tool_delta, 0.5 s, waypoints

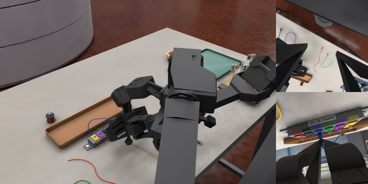R -89 577 678, -60 48 64, -73 1 -69, 4. L 80 418 408, 1 100 2, -54 2 -84, 66. Camera 627, 0 56 83, 100 0 0

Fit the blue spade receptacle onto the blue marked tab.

R498500500500499500516 L500500500500500500500
